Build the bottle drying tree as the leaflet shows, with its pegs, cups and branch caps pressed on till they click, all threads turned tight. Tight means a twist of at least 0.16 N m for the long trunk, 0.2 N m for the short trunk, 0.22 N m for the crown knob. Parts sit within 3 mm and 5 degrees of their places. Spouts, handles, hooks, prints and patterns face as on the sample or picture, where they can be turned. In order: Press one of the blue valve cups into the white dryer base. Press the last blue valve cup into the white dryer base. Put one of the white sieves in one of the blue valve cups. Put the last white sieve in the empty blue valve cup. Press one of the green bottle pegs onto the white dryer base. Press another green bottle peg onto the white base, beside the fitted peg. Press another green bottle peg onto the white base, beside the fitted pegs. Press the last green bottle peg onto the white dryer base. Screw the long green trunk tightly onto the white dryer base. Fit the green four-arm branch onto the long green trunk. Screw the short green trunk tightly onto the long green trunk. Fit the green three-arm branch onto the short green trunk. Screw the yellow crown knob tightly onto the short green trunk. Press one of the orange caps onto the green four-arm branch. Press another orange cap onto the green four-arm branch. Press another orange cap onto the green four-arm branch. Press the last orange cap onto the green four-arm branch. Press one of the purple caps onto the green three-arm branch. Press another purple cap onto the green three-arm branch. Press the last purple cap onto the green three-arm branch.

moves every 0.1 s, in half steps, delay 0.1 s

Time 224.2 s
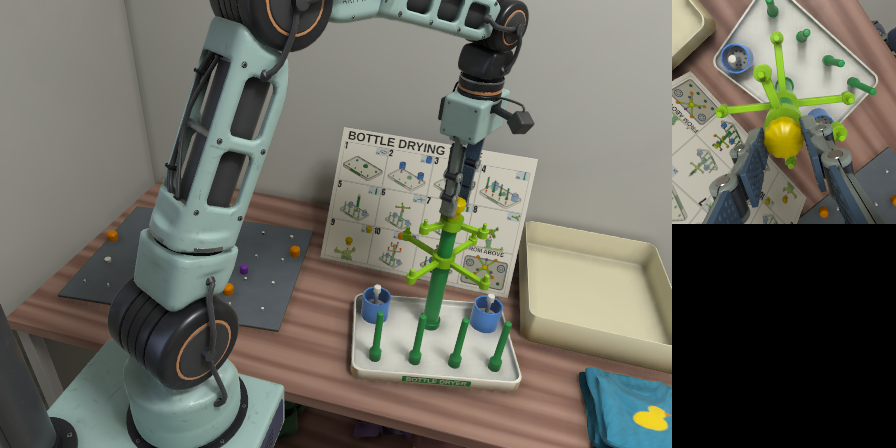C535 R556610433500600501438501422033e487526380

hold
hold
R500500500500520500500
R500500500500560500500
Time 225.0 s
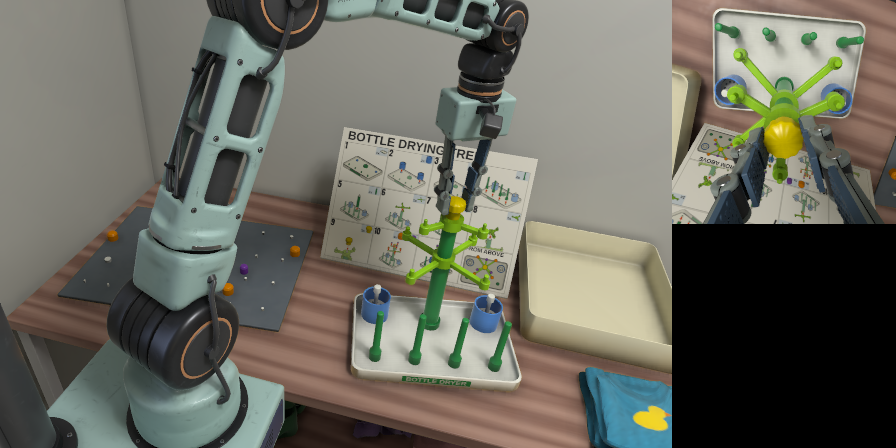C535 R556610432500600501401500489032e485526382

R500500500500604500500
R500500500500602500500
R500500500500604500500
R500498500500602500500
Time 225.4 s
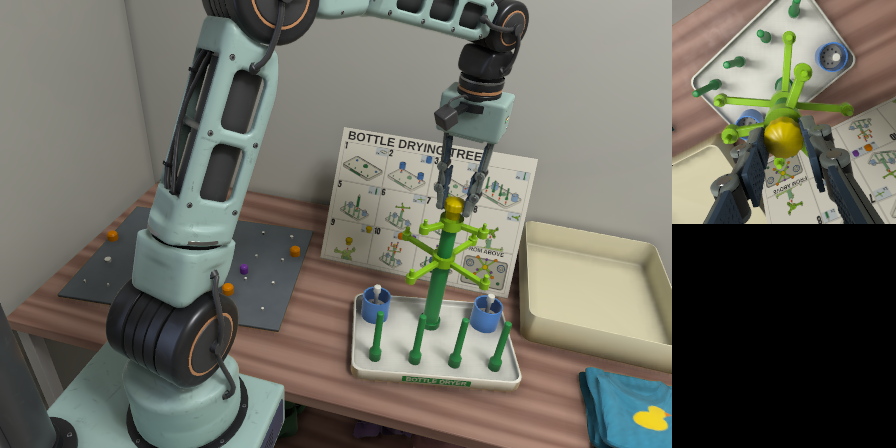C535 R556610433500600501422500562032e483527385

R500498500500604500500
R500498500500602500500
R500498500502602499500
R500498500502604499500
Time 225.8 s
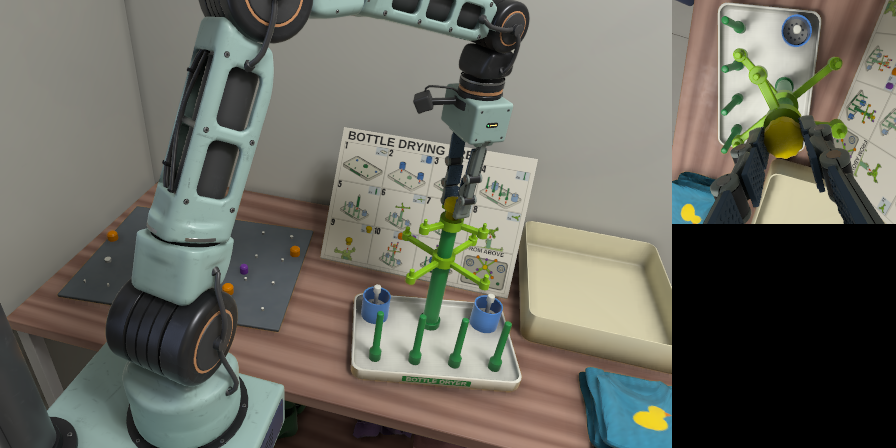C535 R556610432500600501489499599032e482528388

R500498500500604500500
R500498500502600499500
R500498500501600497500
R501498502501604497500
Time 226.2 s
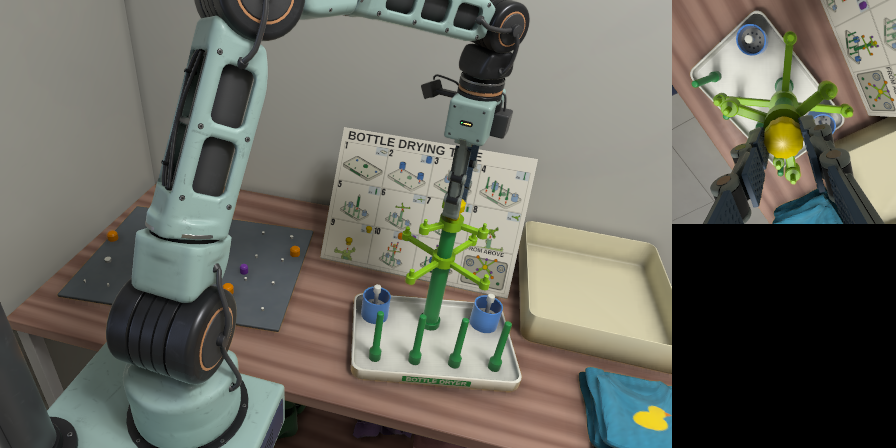C535 R556611432500600501562500578032e480529391

R501496502502604499500
R500496500502602499500e484510524
R500496500501600497500
R499496503501604497500
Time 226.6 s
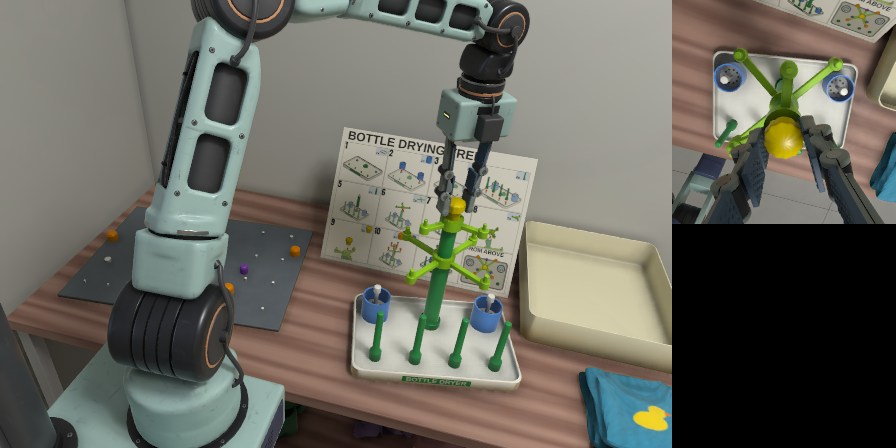C535 R556611433500600501599500513033e477531396

R500496500502586499500
R501496497500546500504
hold
hold
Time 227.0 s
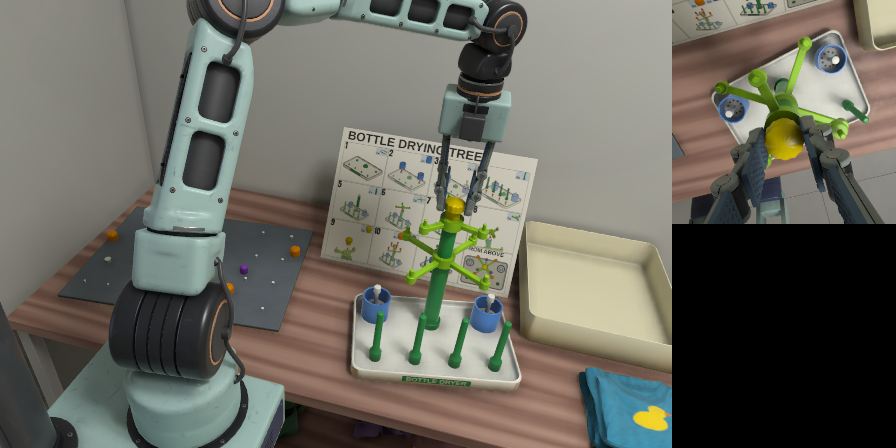C535 R556611433500600501597500474032e475532398

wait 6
R499494498
hold
hold
R499494498500502500513
hold
hold
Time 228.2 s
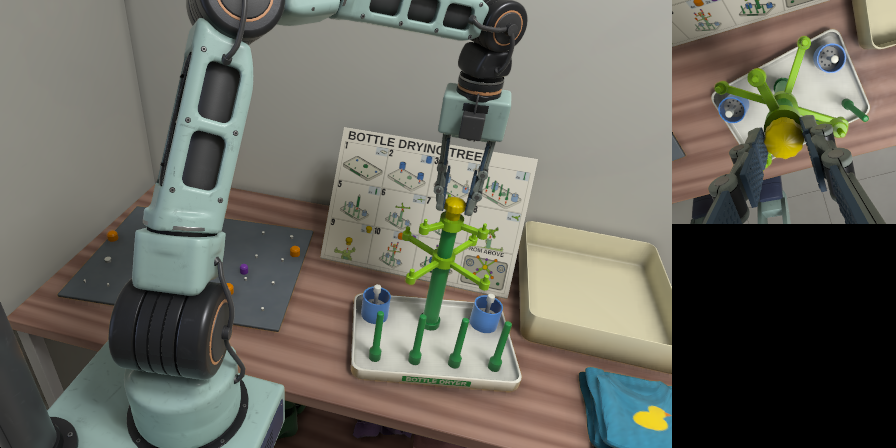C535 R556610432500600501596500474044e475532398

hold
R500492500
R500466500
R493446504498496501500
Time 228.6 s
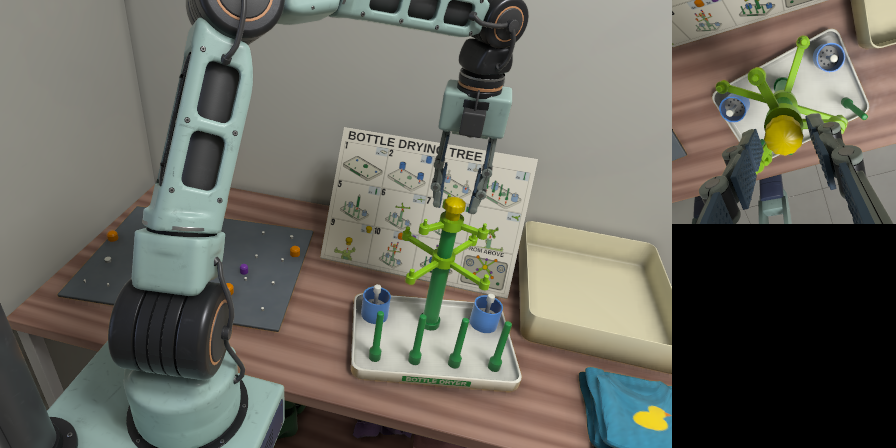C535 R556607432500600501596500474046e475531397

R477442516498484501500
R462450530500472500500
R454466536500464500500
R451486536500464500500
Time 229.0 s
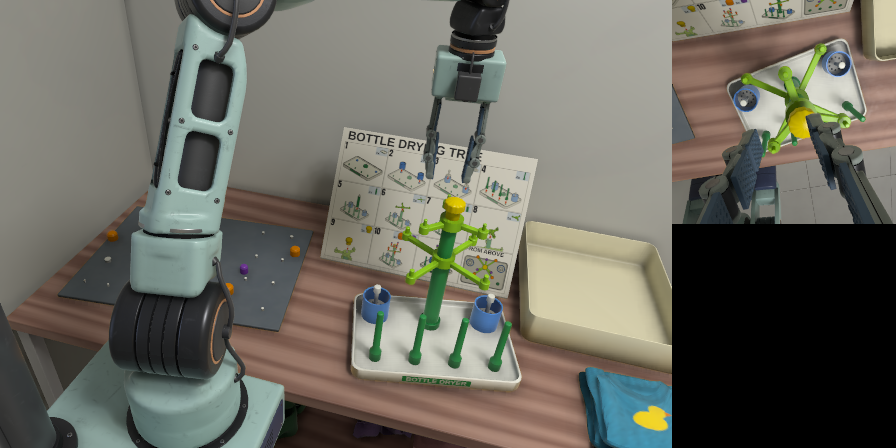C535 R549596438500600500600500492045e472529394

R451502536500464500500
R453518535498464501500
R454540536498464501500
R452558537501464502500
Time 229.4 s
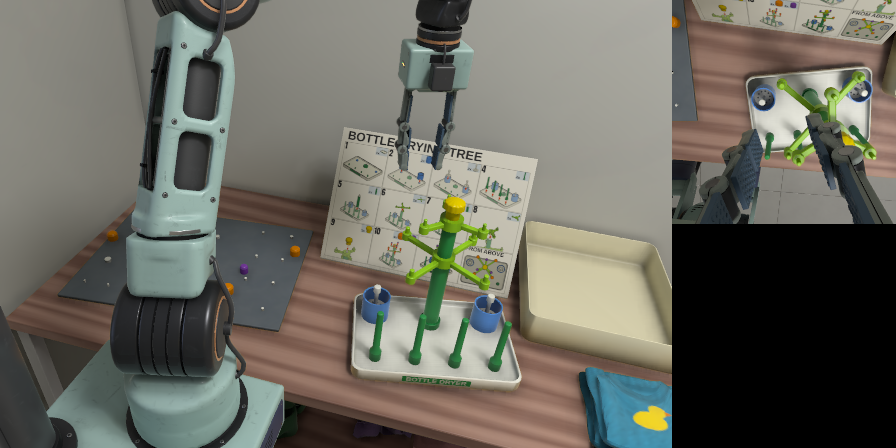C535 R538600446500600500598500520045e468528393

R450560537501464502500
R449560535500462500500
R450562537500462500500
R450560537500464500500
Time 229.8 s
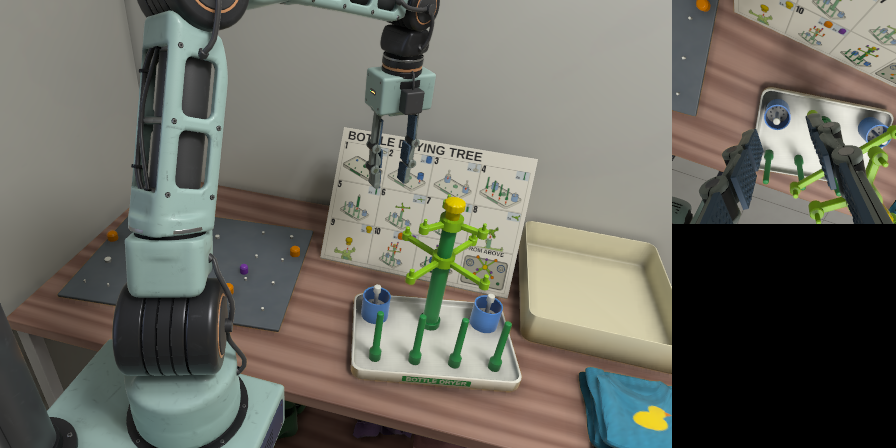C535 R527613454500600500588500547045e465528394

R450560537500462500500
R451560536500462500500
R450562537501462502500
R450560537501464502500
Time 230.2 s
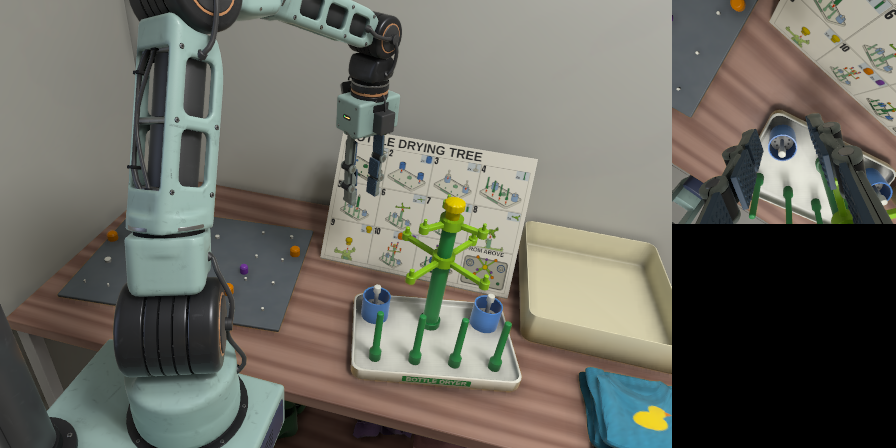C535 R516627462500600500571500570045e462530398

R452560537502464499500
R452560537502462499500
R451560536500464500500
R450562537501462502500
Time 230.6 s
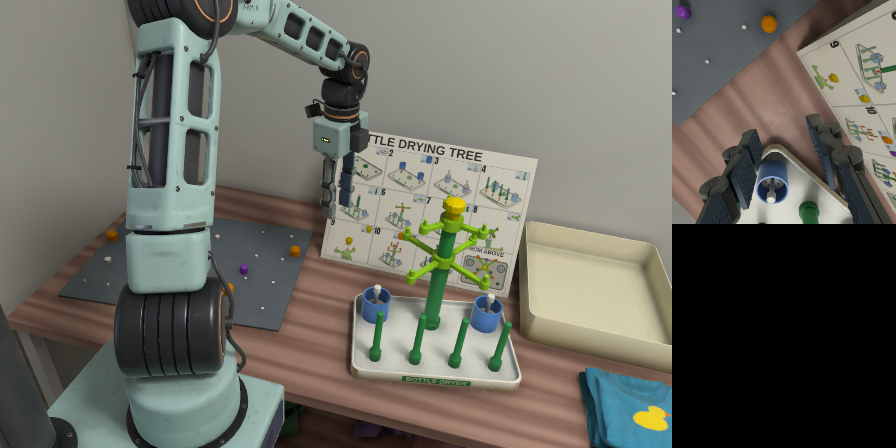C535 R505641470500600500549500587045e460534404

R450562537501462502500
R450562537500464500500
R451564538500464500500
R453568535500464500500
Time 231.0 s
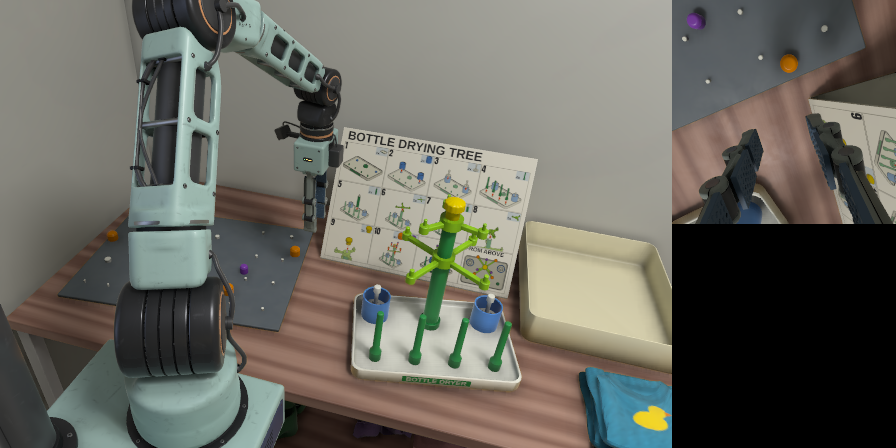C535 R493655478500600499522501598045e458541412

R462566530503470501500
R468562524503476501500
R475550517500482500500e490528527
R484534512500488500500e492520518
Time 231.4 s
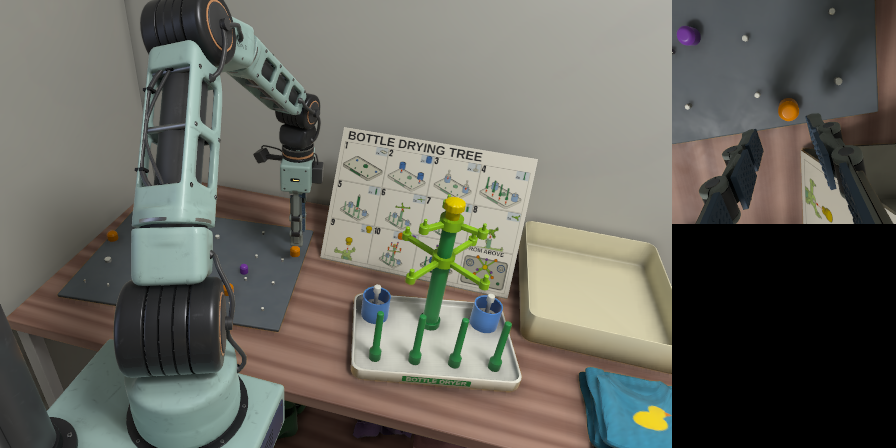C535 R486668484500600500503500600045e456548419

R494516506e498508508
hold
R499500498
hold
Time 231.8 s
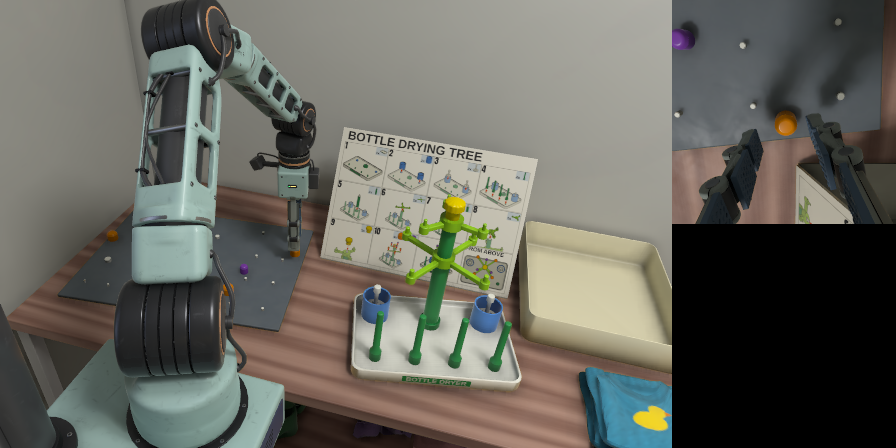C535 R485670485500600500500500600045e456549420

R500500500
hold
R501502502
hold
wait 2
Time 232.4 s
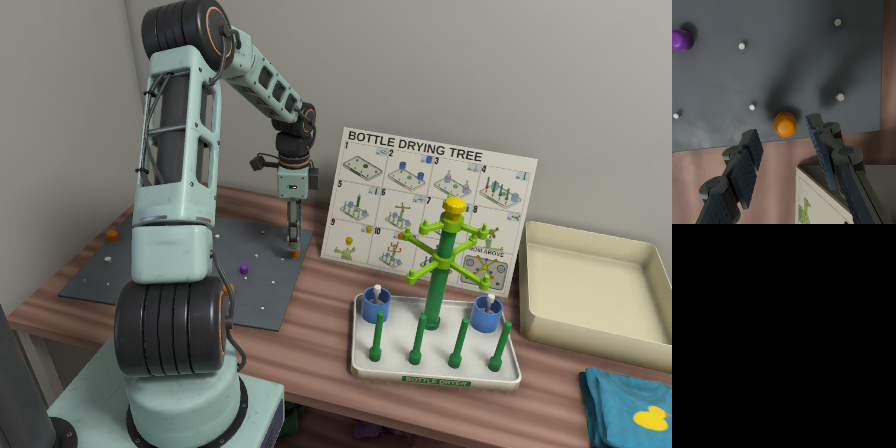C535 R485670485500600500501500600045e456549420

R502500499500498500490
hold
R500500500
hold
R498504501
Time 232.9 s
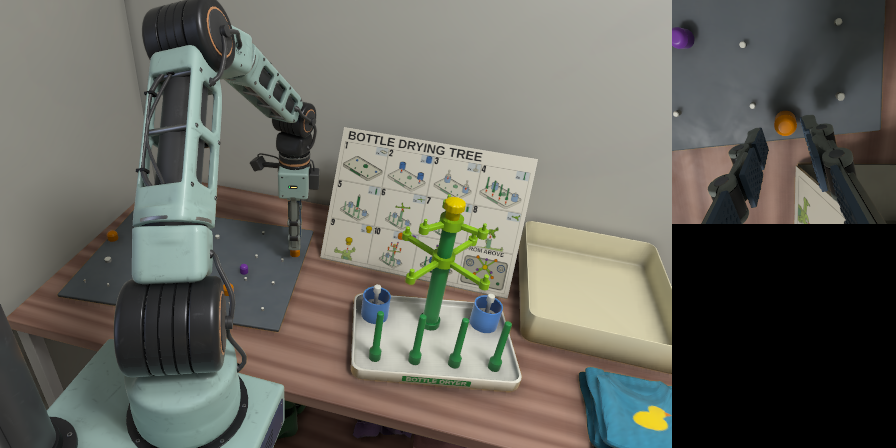C535 R485670485500600500500500600035e456549420

R501516502
R501526502
R501526502
R500520500
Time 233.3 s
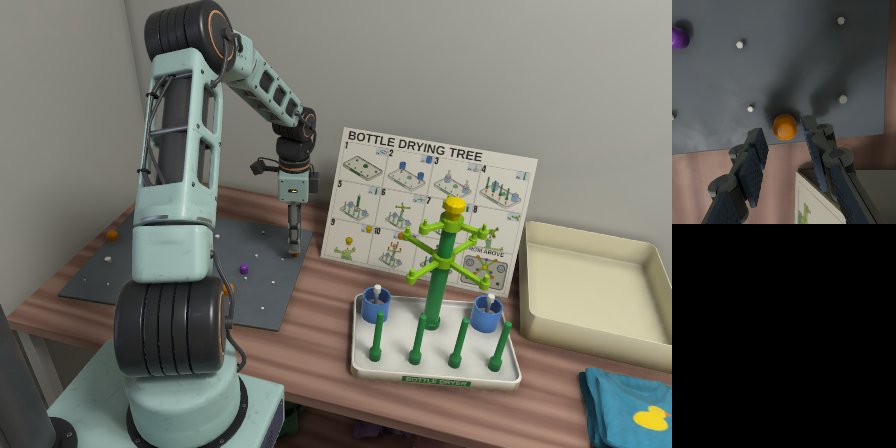C535 R485674485500600500500500600035e457551422

R500510500
hold
hold
R500500500500500500465
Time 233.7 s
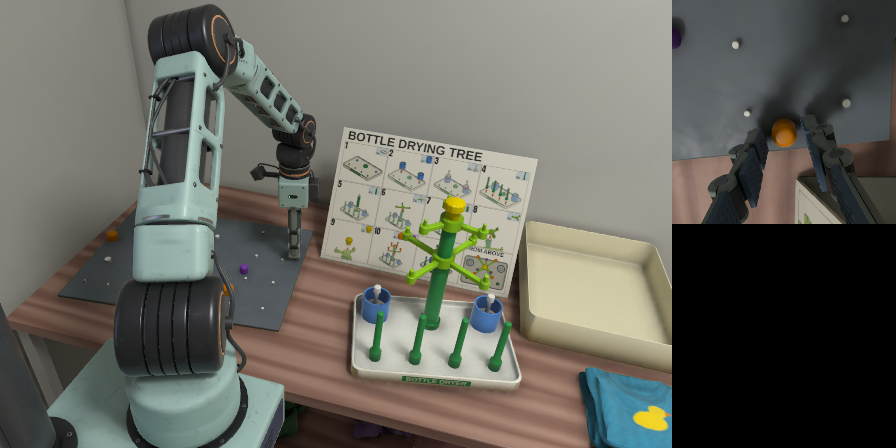C535 R485676485500600500500500600035e457552423

hold
hold
hold
hold
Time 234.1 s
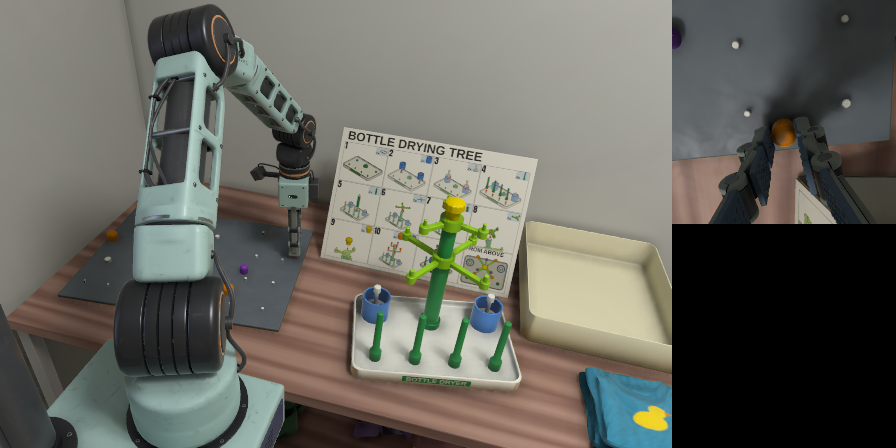C535 R485676485500600500500500600022e457552423

hold
hold
R500488500
R500472500500502500500
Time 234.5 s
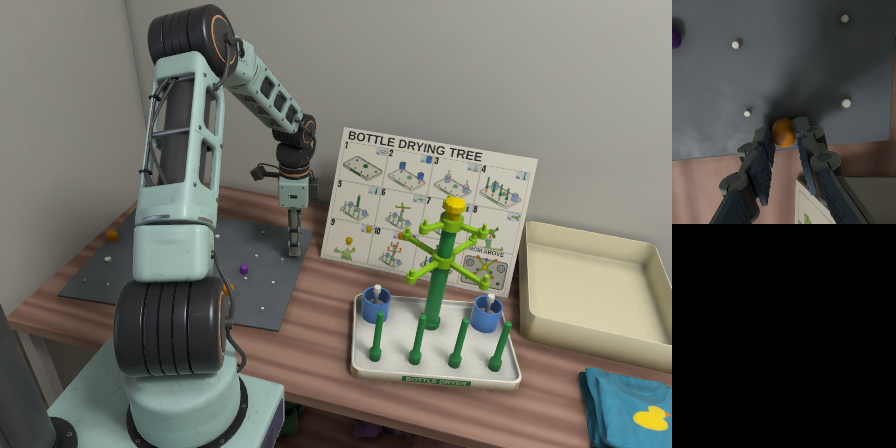C535 R485676485500600500500500600022e457551422

R501464483500506500500
R504462460500512500500
R509454441500518500500
R512444426498522501500
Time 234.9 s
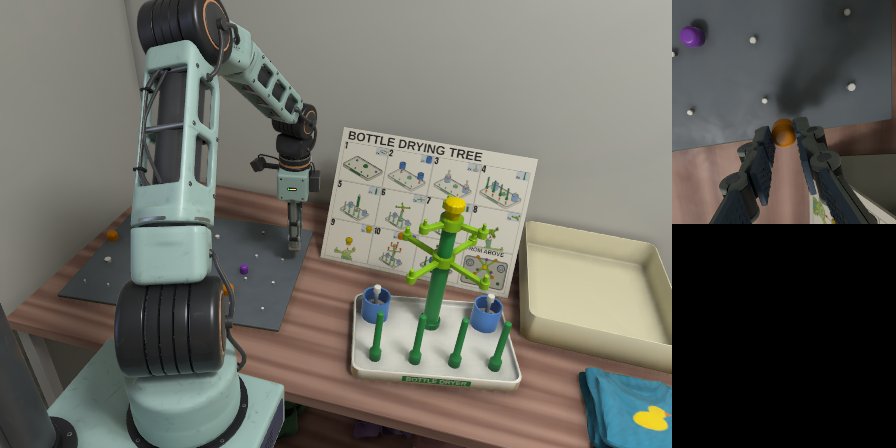C535 R487667478500600501508499600022e456543415

R516438416498526501500
R520436416498528501500
R525434416498530501500
R530434417497532499500
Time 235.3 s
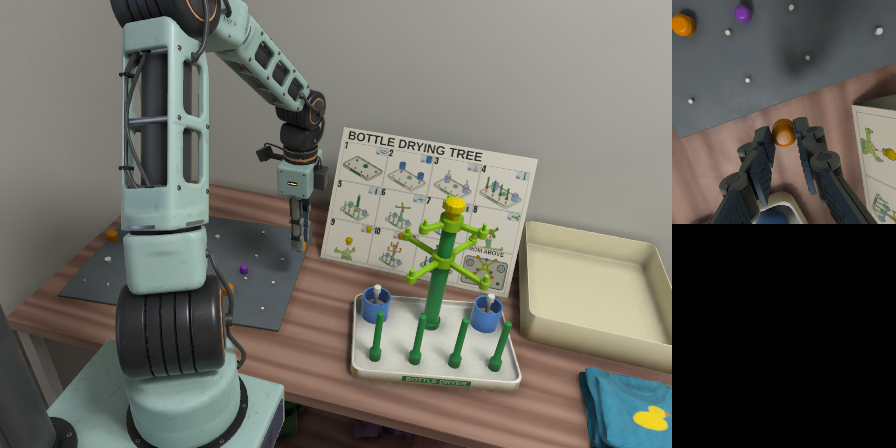C535 R491653459500600501529499596022e456530397

R534434417497532499500
R539434421497532499500
R546434424498534501500
R551436428498536501500
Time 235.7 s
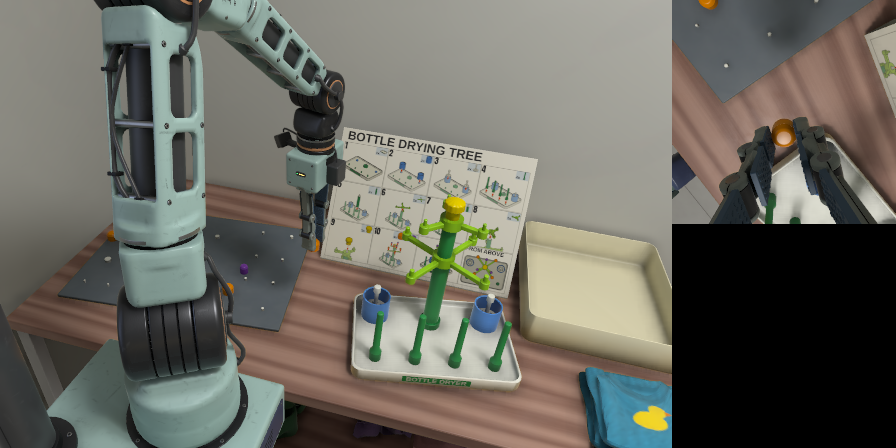C535 R499638442500600501552499586022e460521378

R557436431497536499500
R563434437497536499500
R569432443497536499500
R574432449497536499500
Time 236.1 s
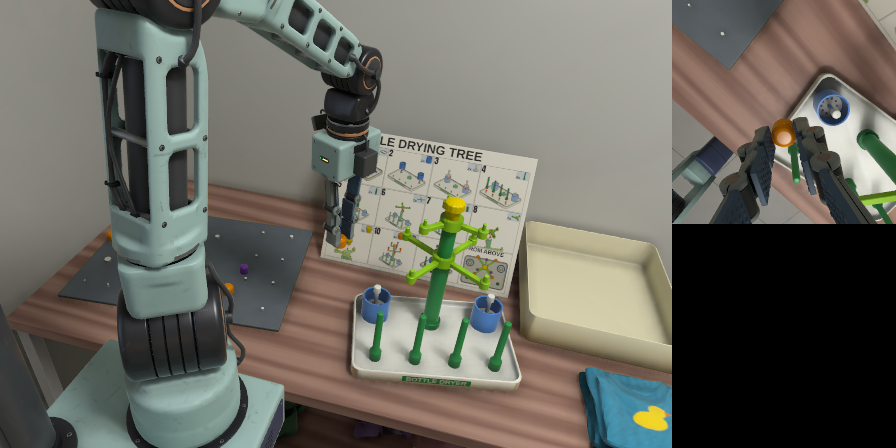C535 R513624427500600501573500569022e466518362

R577434454497536499500
R582434461499536498500
R583442467499534498500
R587452474499534498500
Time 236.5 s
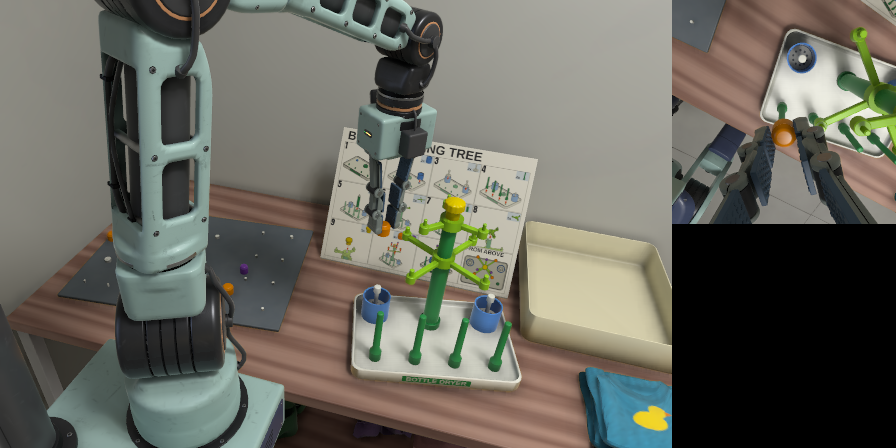C535 R530609418500600501588500547022e468518361

R591484481499534498500
R598516484499534498500
R601538489499534498500
R599546495499532498500e549546606
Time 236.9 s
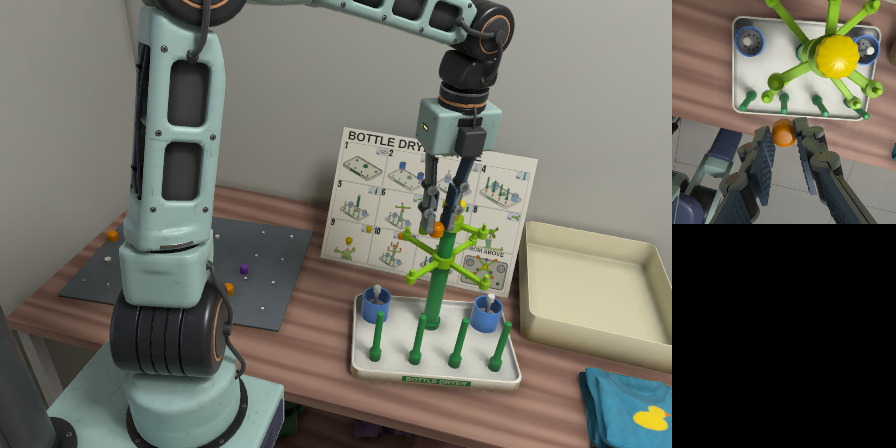C535 R551611415499600500598501522022e472523382

R590546498501528497500e554548584
R577542501501524497500
R559536502501518497500
R543532505501512497500
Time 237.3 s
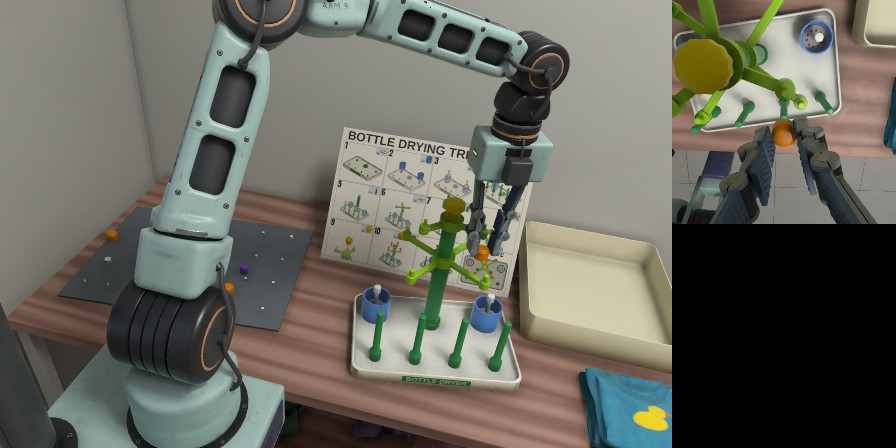C535 R568620415499600500600501504022e484533397

R524520505501506497500
hold
hold
hold
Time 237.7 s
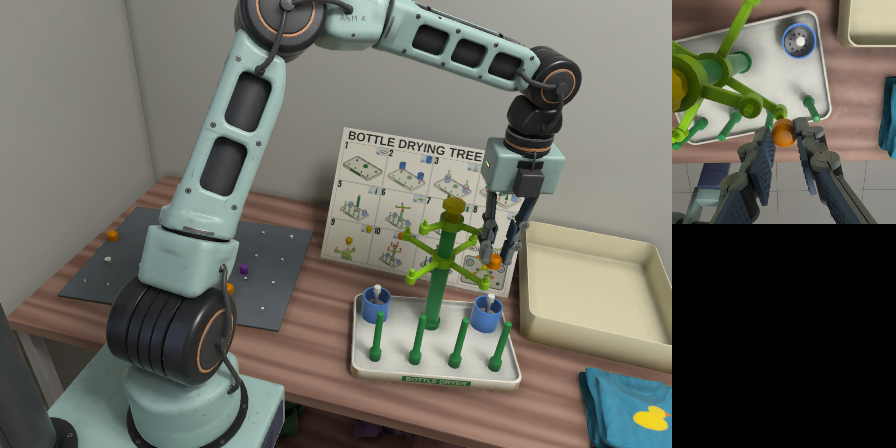C535 R571623415500600500600500501022e487535399

hold
R498520504
R497538506501500502500
R499534505
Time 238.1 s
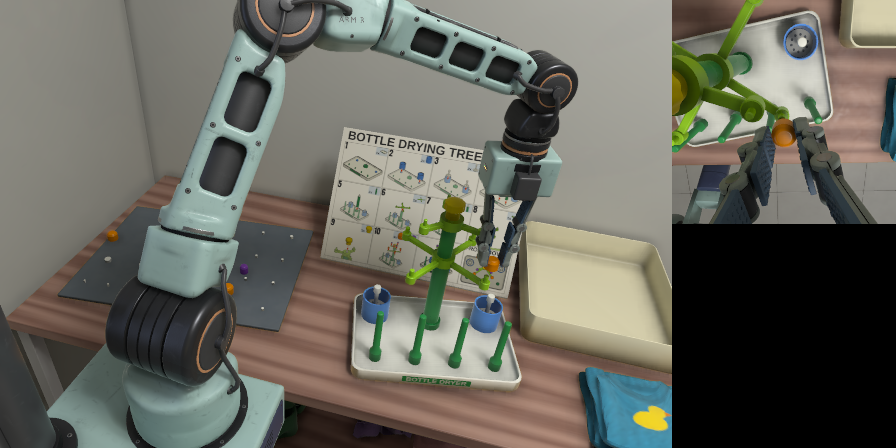C535 R571627416499600500600501501022e487536400

R499520503
R500514500
R500516500
R500520500
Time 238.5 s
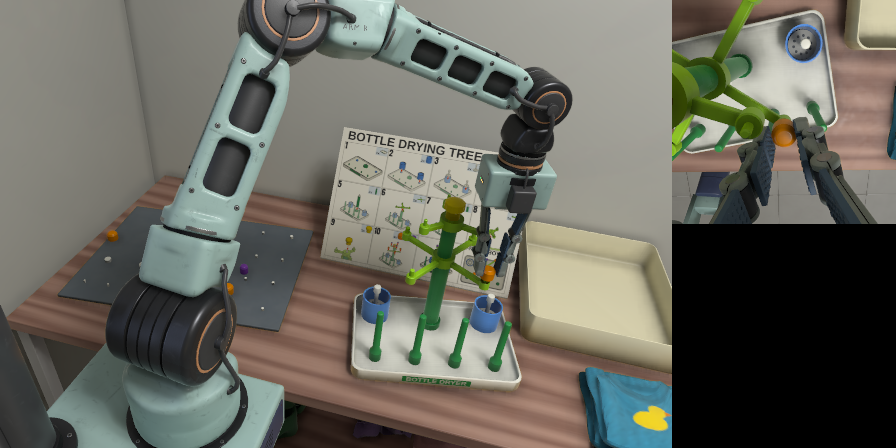C535 R571631416499600501600501501022e488537401

R499522498
R500522500
R500530500500500500500
R500530500
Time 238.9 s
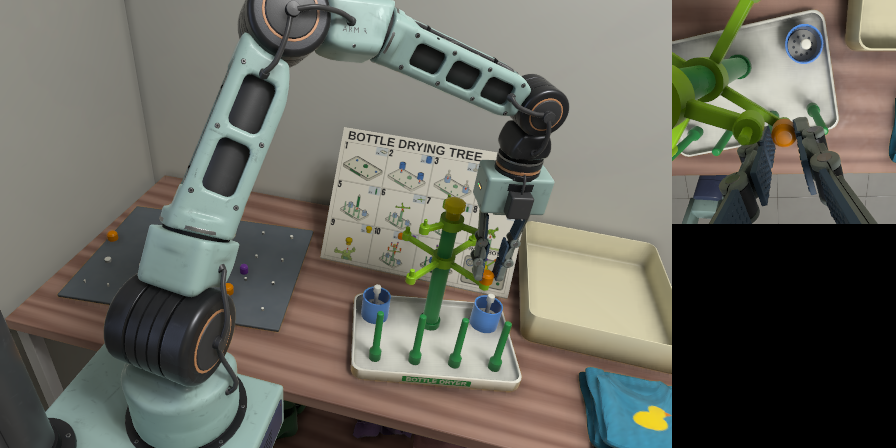C535 R571632416500600502600500501022e488537401

hold
R500530500
hold
R500526500
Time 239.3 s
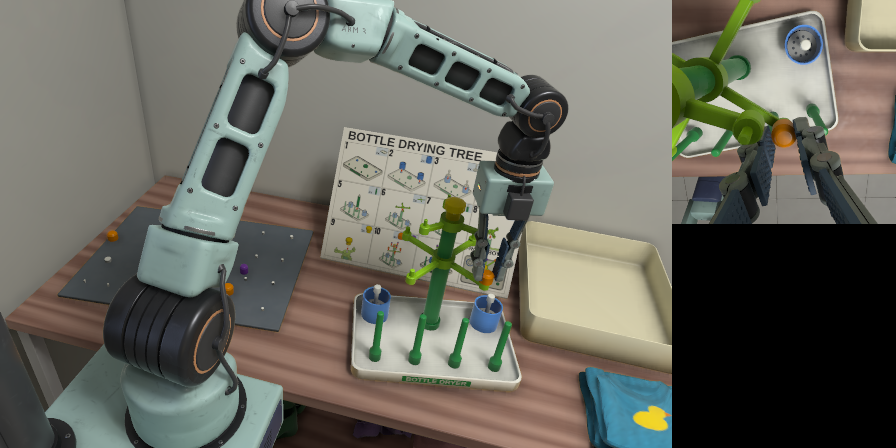C535 R571633416500600502600500501022e488537401

R500512500
R500500500
R500496500
hold
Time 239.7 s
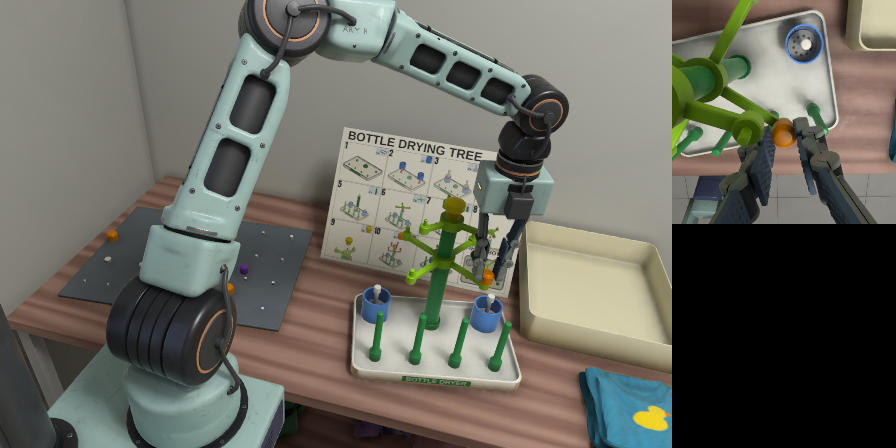C535 R571632416500600501600500501022e488537401

hold
hold
R500496500500500500513
hold
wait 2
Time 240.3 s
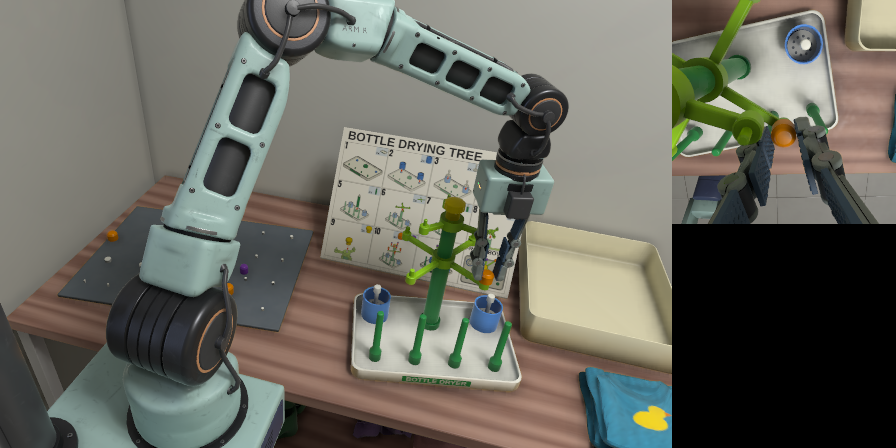C535 R571632416500600501600500501033e488537401

hold
hold
R497488499
R496464500498500501500
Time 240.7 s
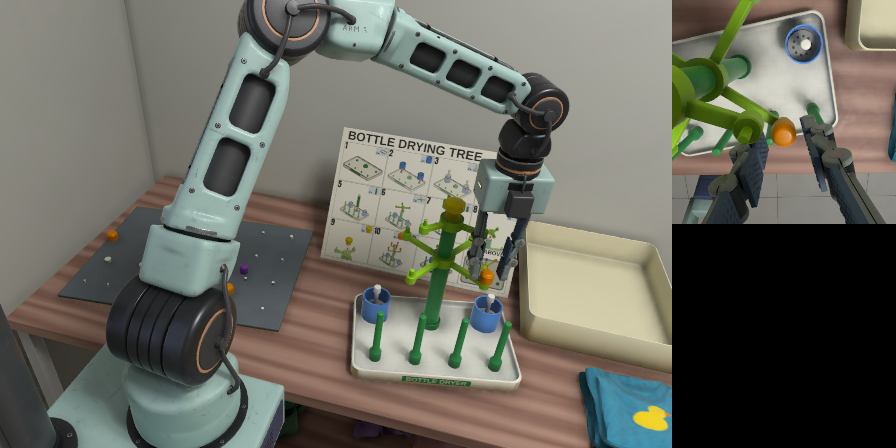C535 R571631416500600501600500501035e487537400

R490436503497498499500
R483418507499494498500
R475408508500492500500
R466406509499492503500
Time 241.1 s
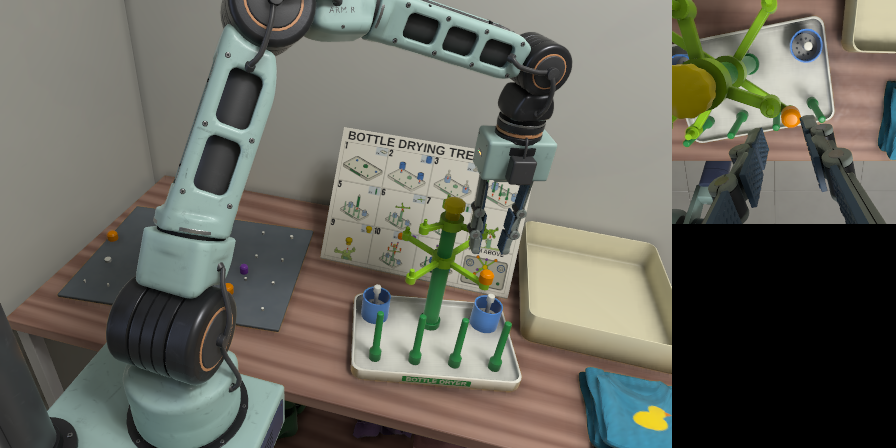C535 R567614417501600500600499505035e482532395

R453414514499488503500
R437430519500482500500
R421456524500478500500
R407482527499474503500
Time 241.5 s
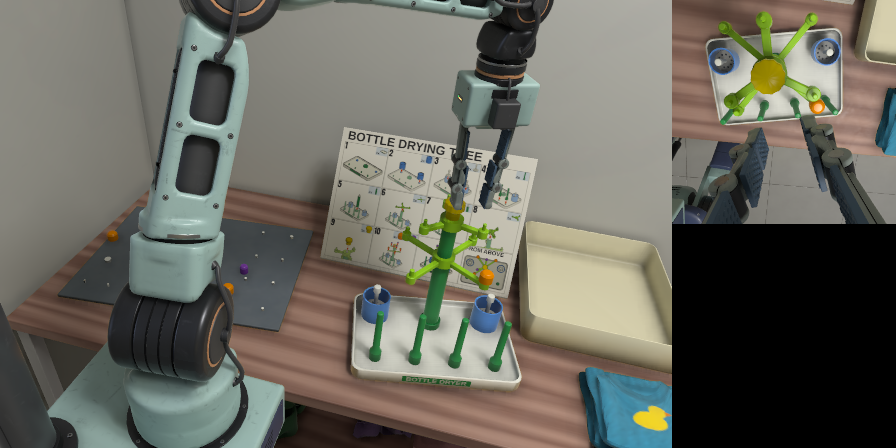C535 R553598421501600500598499517035e473525385

R403508529499474503500
R407528527500476500500
R410544525500476500500
R415556525499476503500
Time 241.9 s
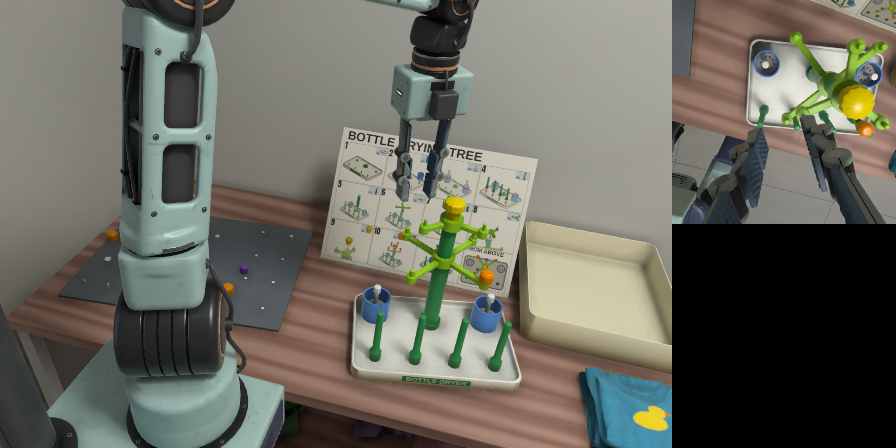C535 R532603427501600500593499536035e466520371

R418564526499476503500
R419564525501478502500
R420564522501478502500
R420566522501478502500
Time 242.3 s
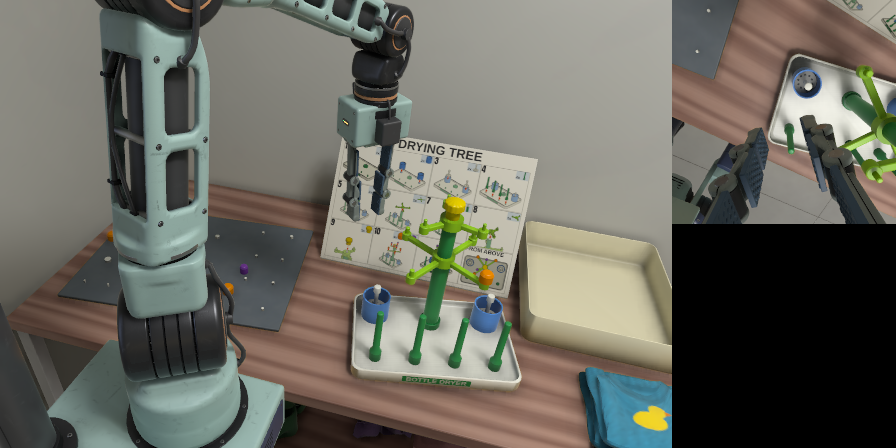C535 R514618432500600500585500552035e464519366

R421566524500478500500
R421564524500478500500
R421566524501478502500
R421566524501478502500
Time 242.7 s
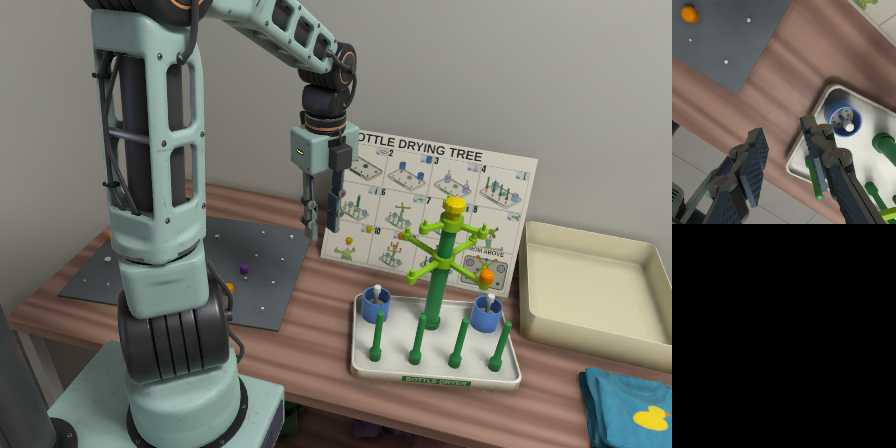C535 R497632438501600500575500566035e461520370

R420566522501478502500e469508537
R418566523501478502500
R421566524500478500500
R423566523500478500500
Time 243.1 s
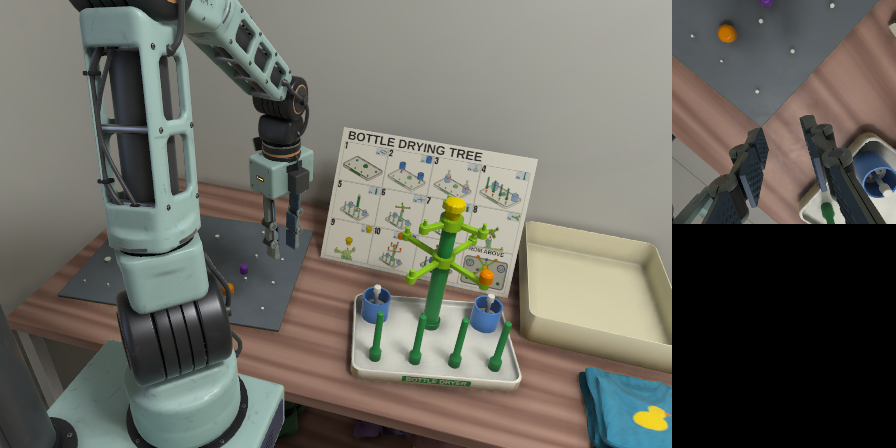C535 R479647443500600499563500578035e454523380

R421564524503478501500
R419564525503478501500
R427562522501480502500
R438556518501484502500
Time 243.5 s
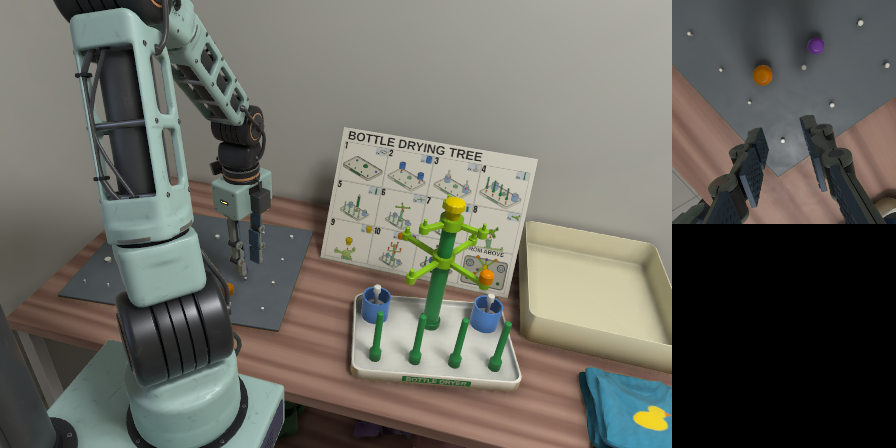C535 R462662448501600500550500587035e445528390

R451548515501486502500
R463538512501490502500
R478526506501494502500
R492510502
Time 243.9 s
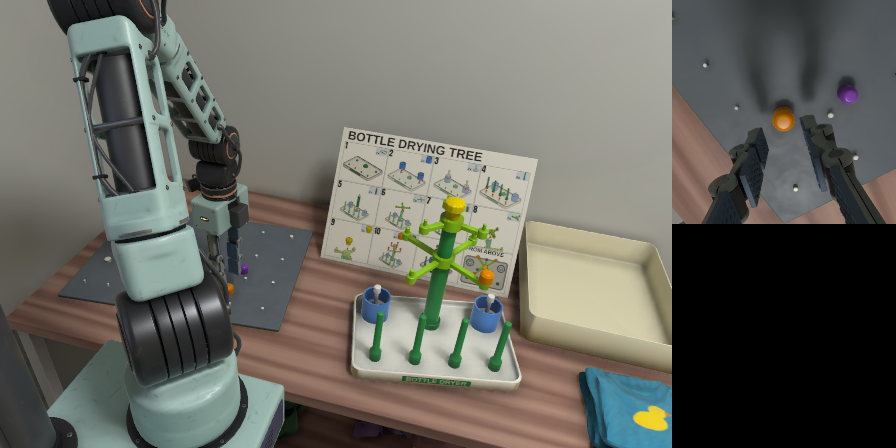C535 R453671450500600500543500590035e441532397

hold
hold
hold
R501512502
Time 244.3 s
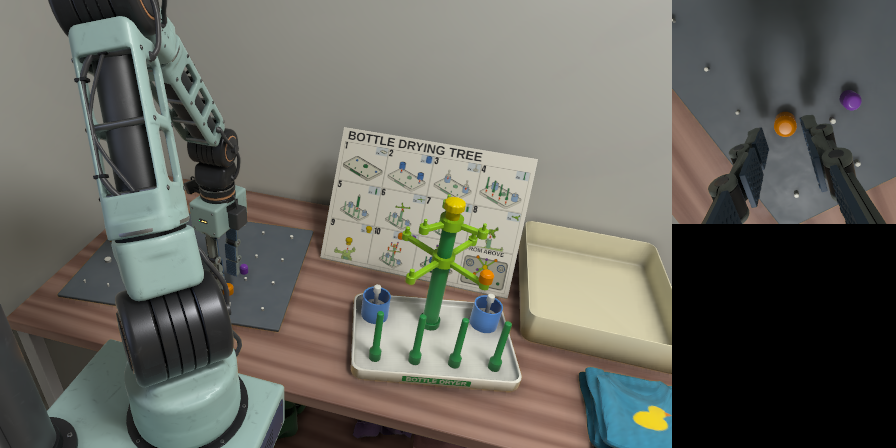C535 R453671450500600500542500591035e441532397

R501524502
R501526502
R502522499
R500514500
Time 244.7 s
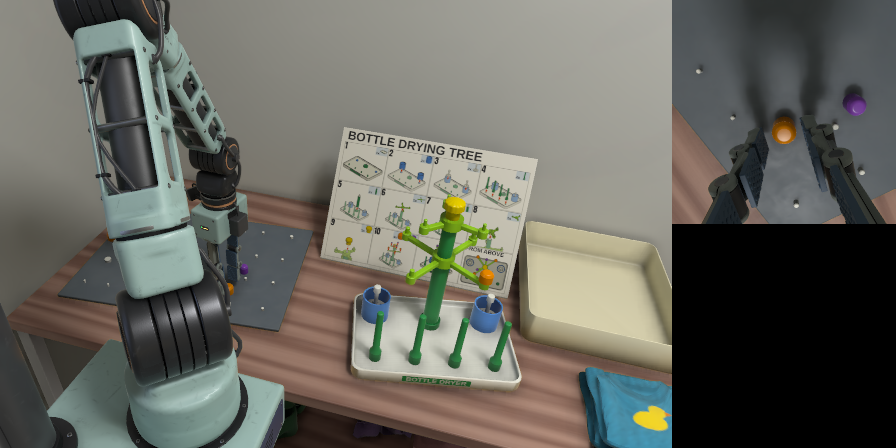C535 R453676451500600500543500591035e441535401

hold
hold
hold
R500500500500500500465
hold
